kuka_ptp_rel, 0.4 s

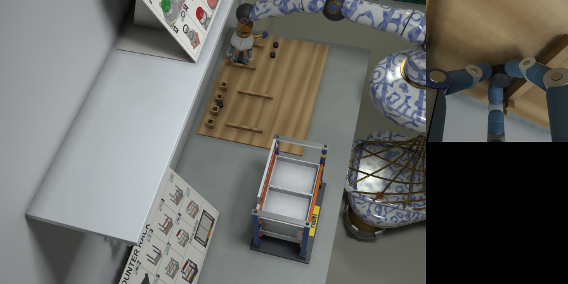R joints 15 84 37 33 -41 62 -85, 737 -62 25, 13 -1 -99, -1 100 -1, 18, tips 0 -15 145, 17 8 145, -16 7 146. Torso joints 578. Base. Camera 307 1340 1684, 21 -50 -84, -96 -28 -8

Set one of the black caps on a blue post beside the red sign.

PTP_REL {A1 0.32, A2 0.64, A3 0.10, A4 -1.72, A5 0.26, A6 0.73, A7 -1.45}
GRIP(1.7)
SET_thumb({thumb_x 0.0, thumb_y 1.1, thumb_z -0.7})
SET_index({index_x -0.5, index_y -1.4, index_z -0.6})
SET_middle({middle_x 1.7, middle_y -0.9, middle_z -0.8})
